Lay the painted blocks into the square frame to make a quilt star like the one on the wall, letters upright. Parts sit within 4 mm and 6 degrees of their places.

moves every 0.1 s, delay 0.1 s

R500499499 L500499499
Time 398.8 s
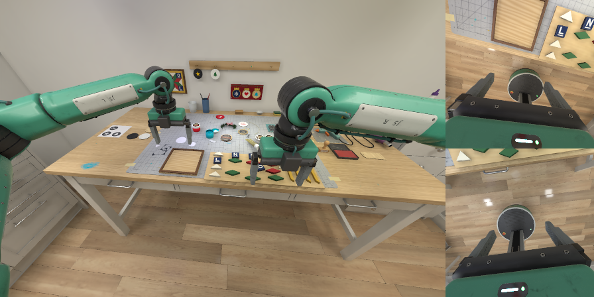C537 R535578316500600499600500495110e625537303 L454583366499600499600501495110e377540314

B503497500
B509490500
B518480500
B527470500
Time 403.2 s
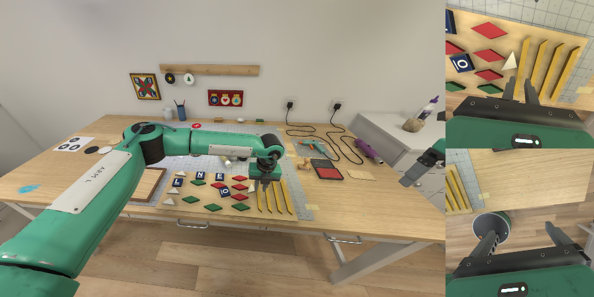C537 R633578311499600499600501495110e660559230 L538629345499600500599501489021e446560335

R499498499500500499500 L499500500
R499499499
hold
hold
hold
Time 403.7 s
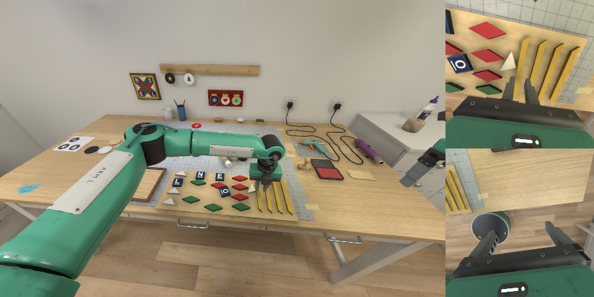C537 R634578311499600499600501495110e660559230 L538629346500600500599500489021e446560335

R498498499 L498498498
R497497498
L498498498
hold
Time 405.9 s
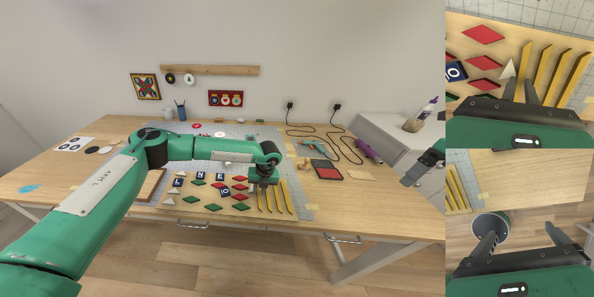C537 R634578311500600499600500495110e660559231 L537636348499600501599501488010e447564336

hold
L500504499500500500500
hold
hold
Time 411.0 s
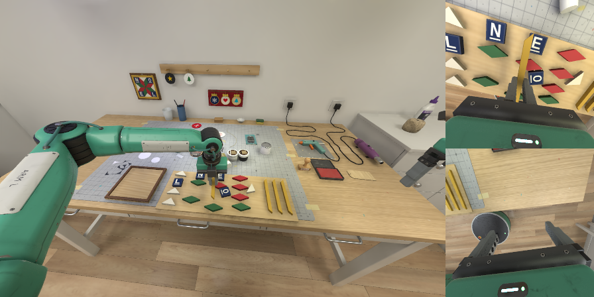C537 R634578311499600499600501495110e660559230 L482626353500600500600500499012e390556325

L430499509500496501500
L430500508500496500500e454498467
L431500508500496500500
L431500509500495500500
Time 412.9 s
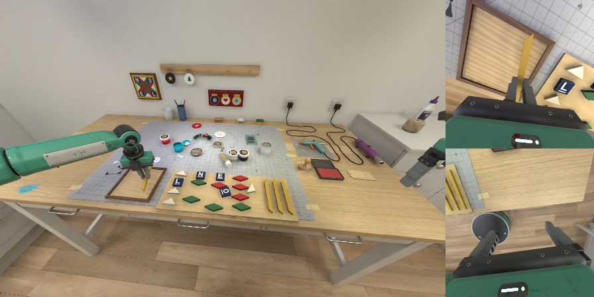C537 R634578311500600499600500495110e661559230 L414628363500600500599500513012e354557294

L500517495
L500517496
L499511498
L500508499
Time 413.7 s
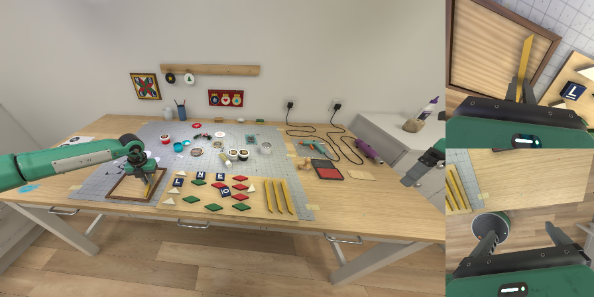C537 R634578311500600499600500495110e661559230 L416637362500600500600500504012e355561295

L510500498501514500500
L508499498500511500500
L506499499500506500500
L503499499500503500500
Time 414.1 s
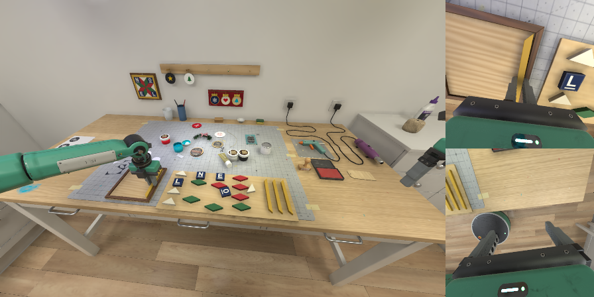C537 R634578311500600499600500495110e660559230 L420637362500600500599500489013e356561297

hold
hold
L500499499500500500510
L500499499500500500508
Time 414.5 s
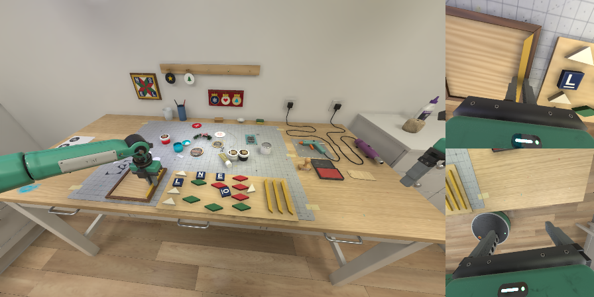C537 R634578311500600499600500495110e661559230 L420637362499600500599501488022e356561297

hold
hold
hold
L500494499
L502487499
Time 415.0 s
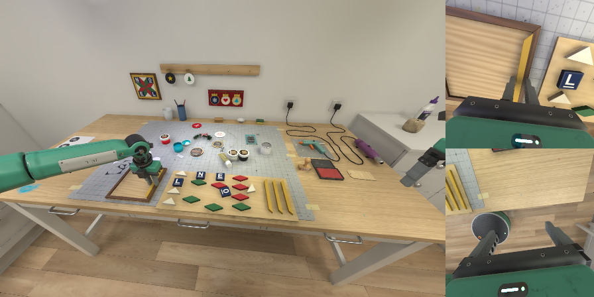C537 R634578311500600499600500495110e660559230 L420637362499600500599501488021e356561297

L510479498
L521476497
L537479495
L551484494e525492528
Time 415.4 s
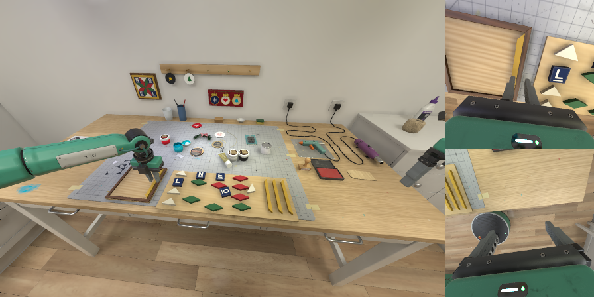C537 R634578311500600499600500495110e661559231 L427629361499600500599501488021e359558301

Re500499502 L561491492e532493533
L565496492e536497535
L566499492e543499537
L565500492e546501535
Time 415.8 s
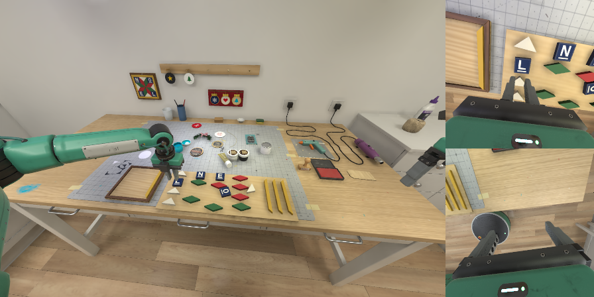C537 R634577311500600499600500495110e660558230 L453625358499600500599501488021e375555316

L566499492e550499533
L566500491
L566498492
L566499492
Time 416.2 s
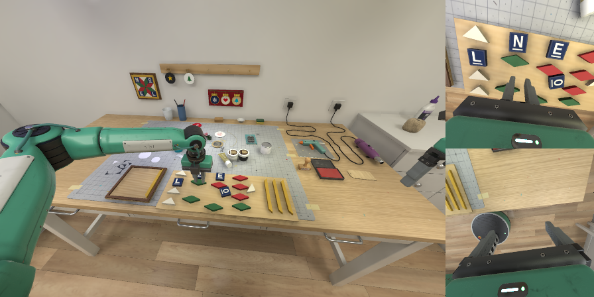C537 R634577311500600499600500495110e660559230 L482625354499600500599501488021e397555328

L565500492
L565500492
L565501492
L565503492501499499500
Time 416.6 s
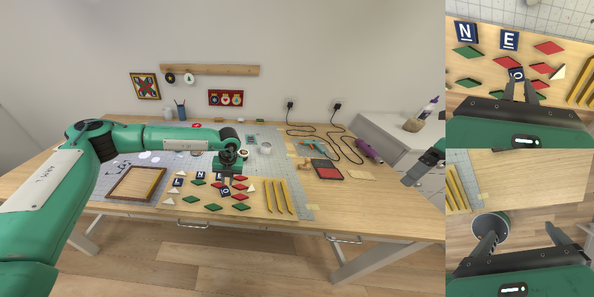C537 R634577311500600499600500495110e660559230 L511625351499600500599501488021e424557335

L564507492
L561510492
L552512493
L539512495
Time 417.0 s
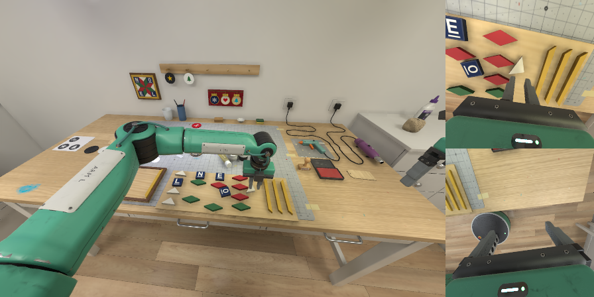C537 R634577311500600499600500495110e660559231 L538629347499600500599501489021e449561335

L523509498
L510505499
L502502499
hold
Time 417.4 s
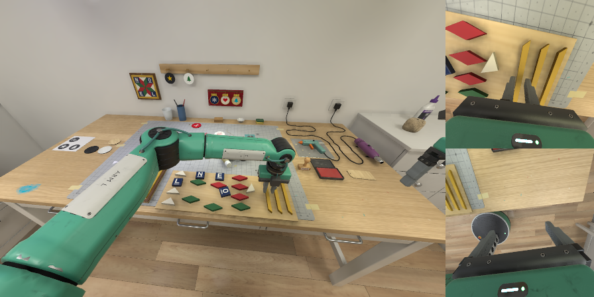C537 R633577311500600499600500495110e660559231 L547633346499600501599501489021e456563334

hold
hold
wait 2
L498499500
hold
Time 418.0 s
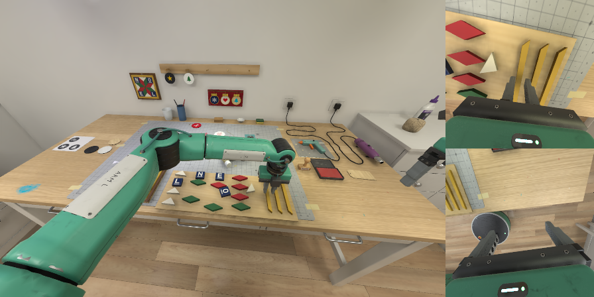C537 R633577311499600499600500495110e660559231 L548633346500600501599501489021e456563334

hold
hold
L499503499
L498508499
L498509499
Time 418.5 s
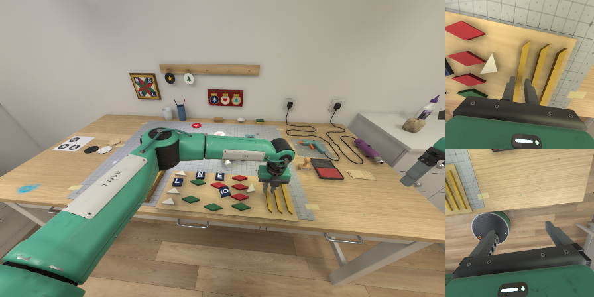C537 R633577311499600499600500495110e660559231 L547634347500600501599500489021e456564334

L499507499
L499503499
hold
L499499499500500500488
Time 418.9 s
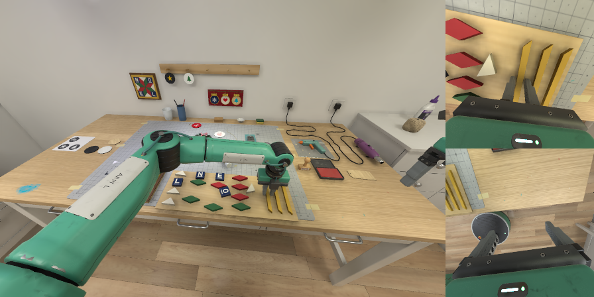C537 R633577311499600499600500495110e660559231 L547637347500600501599500489021e456566334

hold
hold
hold
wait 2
L499493499
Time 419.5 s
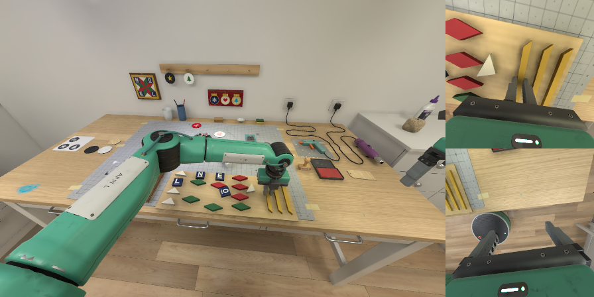C537 R633577311499600499600500495110e660559231 L547637347499600501599501489012e456566334

L498487499
L496479499500499500500
L491475500500496500500e494485502
L480478501500490500500e484485503
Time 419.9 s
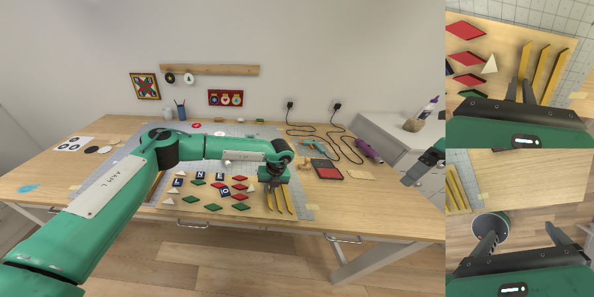C537 R633577311499600499600501495110e660559231 L546631347499600501599501490012e454561334

L466483503500483500500e469488504
L451491505500476500500
L440496507500470500500
L434499507499467500500
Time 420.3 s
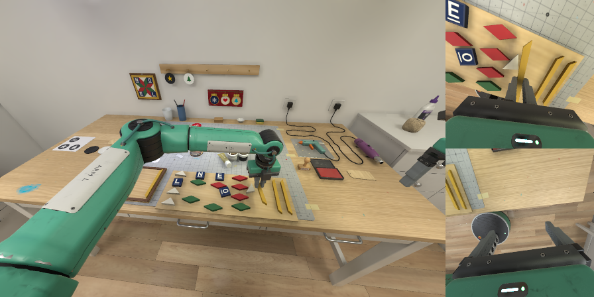C537 R633578311499600499600501495110e660559231 L530625349499600501598500519012e435557336

L433499506499466500500
L434499506500466500500
L434499507500466500500
L433499507500466500500e444495483
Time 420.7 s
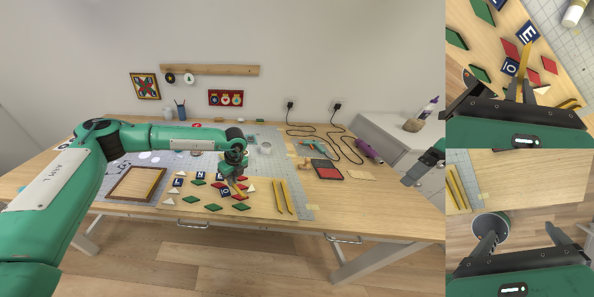C537 R634578311499600499600501495110e660559230 L498625353500600501572500569012e408556332

L433500507500467500500
L433500507500466500500
L433499507499466500500
L433499507500466501500
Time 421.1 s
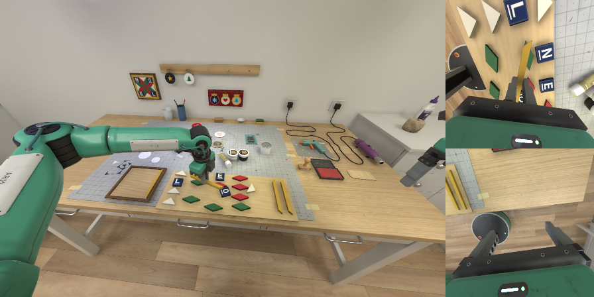C537 R634578311499600499600501495110e660559230 L473625356500600500535500594012e384555322

L434499507500466501500
L434499507500466500500e460499468
L434499507500467500500e463499467
L434499507500467500500e467500467
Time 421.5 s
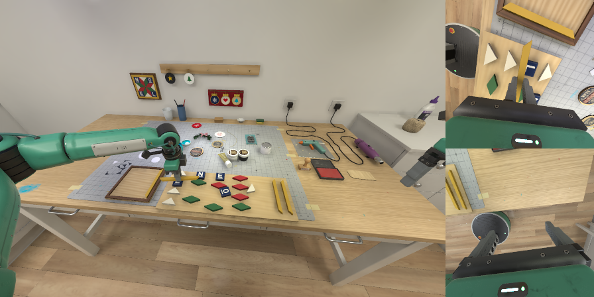C537 R634578311499600499600501495110e660559230 L445625360500600500485500599012e366555308

L433500507500466500500e470503467
L434502507500467500500e474502468
Re500499502 L433504507500466501500
L435506507500467501500
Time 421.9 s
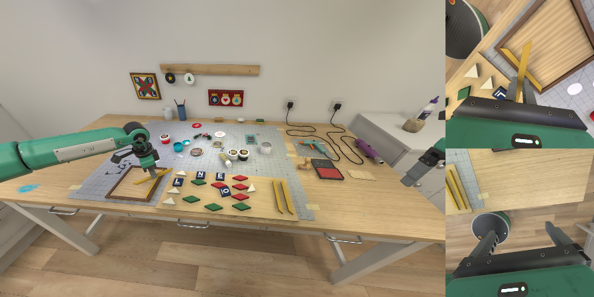C537 R634577311499600499600500495110e661558231 L416625364500600499438500579012e354555294

L438509506500469500500
L447512505500474500500
L460511504500480501500
L476508503501487501500
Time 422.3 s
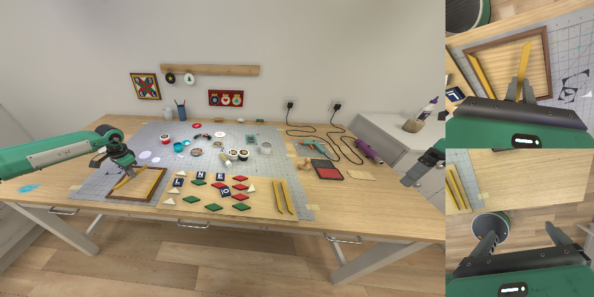C537 R634578311500600499600500495110e661559231 L392630367500600499411500546012e349558286

L488505501501493500500
hold
L499500499
hold
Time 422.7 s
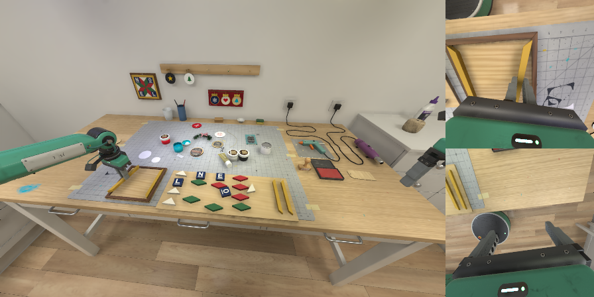C537 R634578311500600499600500495110e661559231 L387633368500600499407500537012e348559285

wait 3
L501499499
hold
L501499499
hold
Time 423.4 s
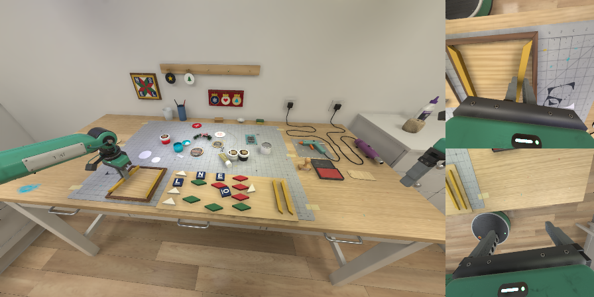C537 R634578311500600499600500495110e661559230 L387633368500600499407500537012e348559285

hold
hold
L500504499
L500508499
L499509499
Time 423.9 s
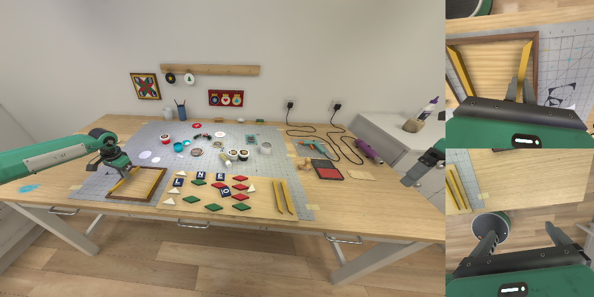C537 R634578311500600499600500495110e661559231 L388635368500600499407500537012e348560285

L498507499500498500500
L494505500500493500500
L490502501500489500500
L488500501500486500500
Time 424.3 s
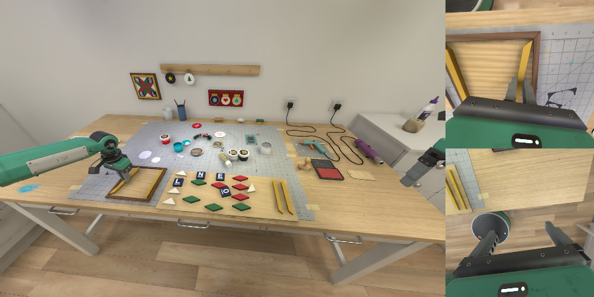C537 R634578311500600499600500495110e661559230 L385637368500600499404500528012e348560285

L488500501500486500500
L490500500500489500500
L494499500500493500500
L497499500
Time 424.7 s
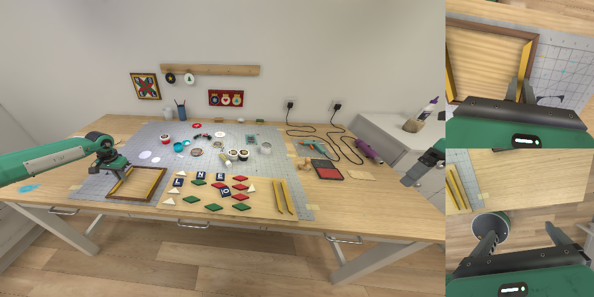C537 R634578311500600499600500495110e661559230 L381637369500600499401500512012e348561284

hold
hold
L500499499500500501510
L500499499500500501508
hold
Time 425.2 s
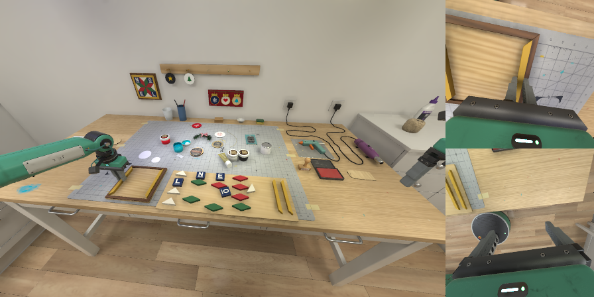C537 R634578311500600499600500495110e661559231 L381637369499600499401499512023e348561285

hold
L500496499
L501490499
L507483498
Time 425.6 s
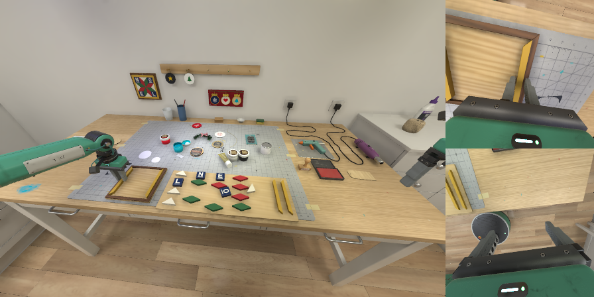C537 R634578311500600499600500495110e661559230 L381636369499600499401499512020e348560284

L516478497
L530477496
L546480494e507491512
L558487492e512493520
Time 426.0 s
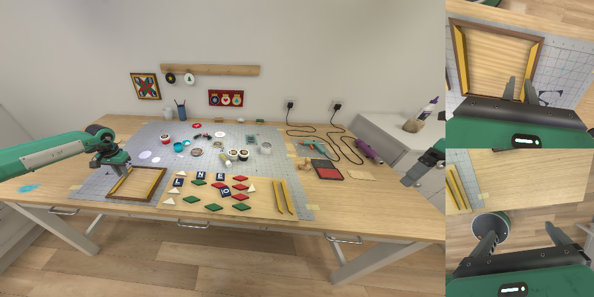C537 R634578311500600499600500495110e661559231 L391628368499600499401499512020e350558287

L565494491e515495524
L568499491500500499500e519497528
L568499491e524496532
L569499491
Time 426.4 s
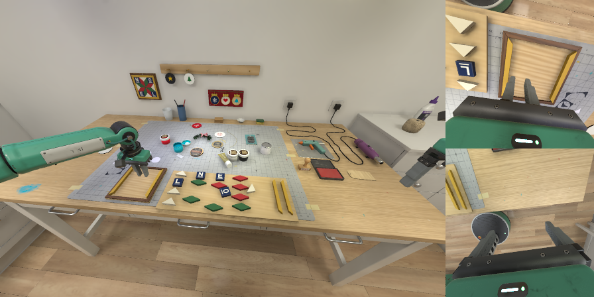C537 R634577311500600499600500495110e660559231 L419625364499600499401499512020e357555298

L569499491
L569500490
L568499490
L568499491e543498535
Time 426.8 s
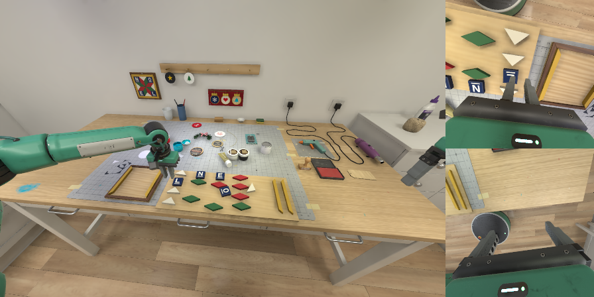C537 R634577311500600499600500495110e660559231 L449625360499600499401499512020e373554314

L568499491e550496535
L568499491e552498532
L568500491
L568500491
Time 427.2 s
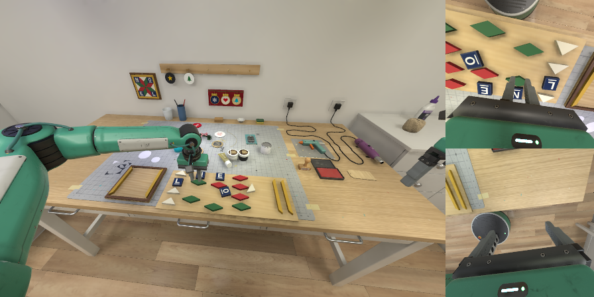C537 R634577311500600499600500495110e660559230 L479625356499600499401499512020e395554327

L567499491501500500500
L567499490
L568499490
L567500491
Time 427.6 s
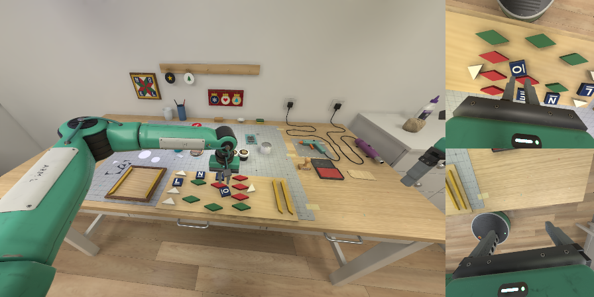C537 R634577311500600499600500495110e660559230 L508625352498600500401498512020e421555335

L567502491
L567506491
L566509492
L558511493
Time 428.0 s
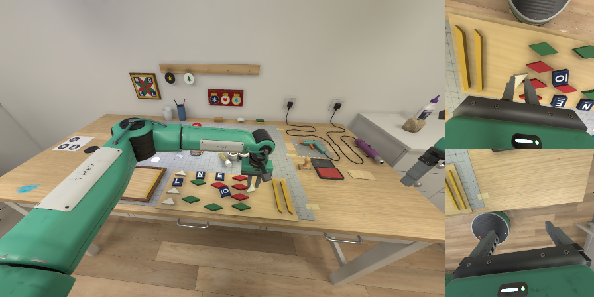C537 R634577311500600499600500495110e660559231 L541628347498600500401498512020e450559335

L547511494
L531510496
L516508498
L506504499
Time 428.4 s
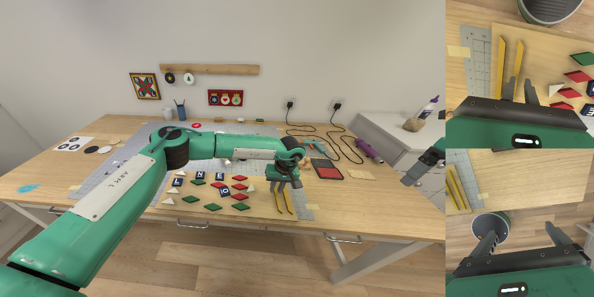C537 R633577311499600499600500495110e659559231 L556632345498600500401498512020e465563331

hold
hold
hold
hold
L498499500
